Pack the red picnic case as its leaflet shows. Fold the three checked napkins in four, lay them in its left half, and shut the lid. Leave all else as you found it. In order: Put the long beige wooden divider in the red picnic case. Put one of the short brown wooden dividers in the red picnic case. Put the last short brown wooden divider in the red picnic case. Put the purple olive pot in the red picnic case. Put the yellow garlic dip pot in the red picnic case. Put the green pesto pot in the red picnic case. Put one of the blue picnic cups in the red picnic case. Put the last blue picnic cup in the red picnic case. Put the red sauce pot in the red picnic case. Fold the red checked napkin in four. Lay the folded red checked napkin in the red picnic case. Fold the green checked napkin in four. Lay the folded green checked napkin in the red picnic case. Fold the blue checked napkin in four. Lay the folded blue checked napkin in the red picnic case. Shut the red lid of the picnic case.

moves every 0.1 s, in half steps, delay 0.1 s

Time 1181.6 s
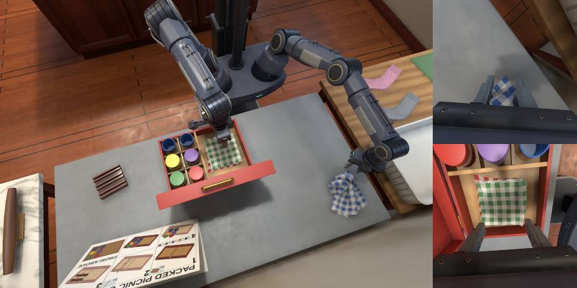C567 R504693338506600501470501596070e461613402 L642724315500600500588500453038e616659389

R499500502 L499498502
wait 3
L499502502
L499506502
L498512499
L498514499
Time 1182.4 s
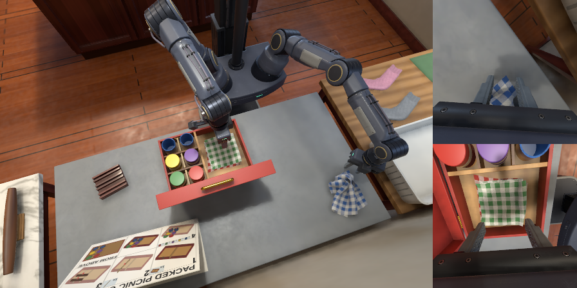C567 R504693338506600501470501596070e461613402 L642725314500600500588500453038e616660389

L498516499
R499498502 L498516499
L500512500
L500506500
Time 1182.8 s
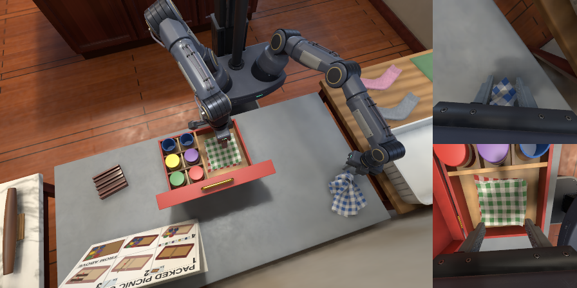C567 R504693338506600501470501596070e461613402 L641729314500600500588500453038e616662388

L499502502
hold
hold
L499500502
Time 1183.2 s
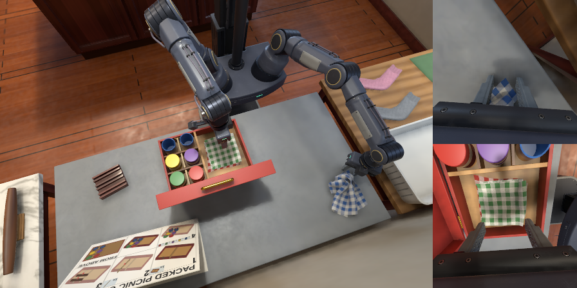C567 R504693338506600501470501596070e461613402 L641729313500600500588500453038e616662388

hold
L500502503
L500504503
L500504503502500501494
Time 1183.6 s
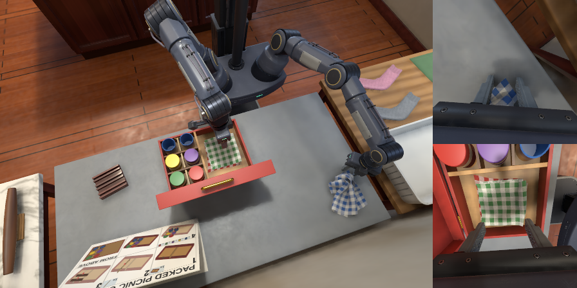C567 R504693338506600501470501596070e461613402 L642730313500600500588500453038e616663388

L499504502
hold
L498504503
L498504503499500502495
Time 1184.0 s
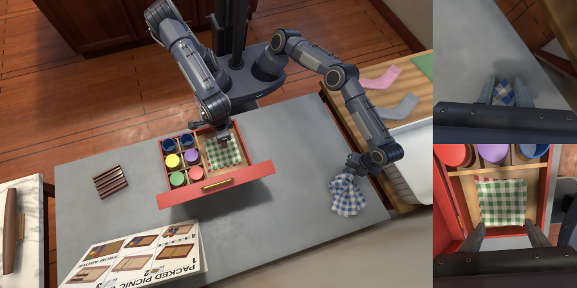C567 R504693338506600501470501596070e461613402 L642730313500600500589500453032e616664387

hold
L499502504500500500493
hold
hold
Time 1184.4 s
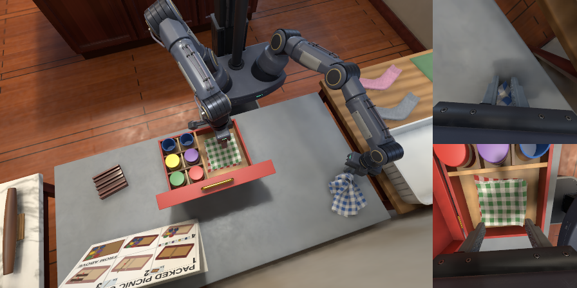C567 R504693338506600501470501596070e461613402 L642730313500600500588500453020e616663387

hold
L500502503500500500495
hold
L500502503
hold
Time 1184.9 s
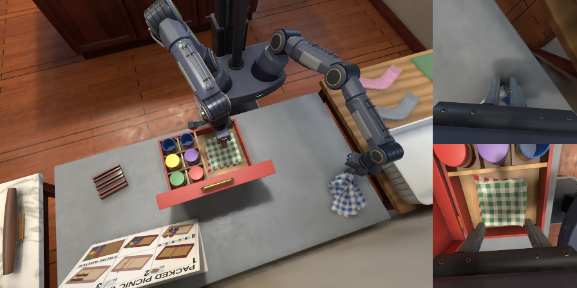C567 R504693338507600501470501596070e461613402 L641730313500600500588500453015e616663387

L500502503500500500495
hold
L500504503
hold
L500502503500500500497
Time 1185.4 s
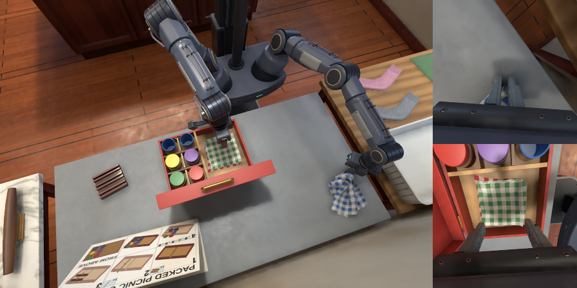C567 R504693338507600501470501596070e461613402 L642730313500600500589500453010e616663387

L500502503500500500497
hold
hold
L500502503500500500495
hold
